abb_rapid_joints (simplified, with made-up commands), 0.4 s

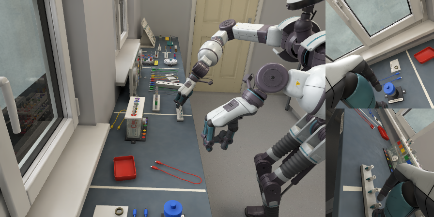R joints 108 54 -113 118 36 -35 29, 658 -134 46, 28 -12 -95, 53 85 6, 10, tips 21 37 153, 23 79 155, 9 54 93. L joints 107 105 -77 120 70 -65 42, 525 626 308, 0 1 -100, -93 -38 -1, 15, tips 22 -34 153, 23 -83 155, 9 -54 93. Torso joints 472. Base. Camera 643 1279 777, 8 -88 -48, -99 -11 4
T_ROB_R: MoveAbsJ [108.3,54.2,-112.6,118.2,35.9,-34.8,29.2], v10, fine, tool0;
T_ROB_R: g_MoveTo 9.7;
T_ROB_R: Set_thumb [21.4,36.6,153.0];
T_ROB_R: Set_index [23.1,79.5,155.2];
T_ROB_R: Set_middle [8.9,54.0,92.8];
T_ROB_L: MoveAbsJ [106.7,104.9,-77.2,120.0,70.3,-65.2,42.1], v10, fine, tool0;
T_ROB_L: g_MoveTo 14.5;
T_ROB_L: Set_thumb [21.5,-33.7,153.1];
T_ROB_L: Set_index [23.0,-82.9,155.1];
T_ROB_L: Set_middle [8.6,-54.3,92.8];
Set_torso [471.7];
Set_base [0.0,0.0,0.0];

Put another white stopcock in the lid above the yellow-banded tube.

T_ROB_R: g_MoveTo 1.9;
T_ROB_R: Set_thumb [21.4,40.6,153.0];
T_ROB_R: Set_index [24.3,71.8,155.3];
T_ROB_R: Set_middle [8.9,53.7,92.3];
T_ROB_L: g_MoveTo 14.4;
T_ROB_L: Set_thumb [21.2,-33.3,153.1];
T_ROB_L: Set_index [23.1,-83.0,155.0];
T_ROB_L: Set_middle [8.6,-54.2,92.8];
Set_base [-0.2,0.0,0.0];
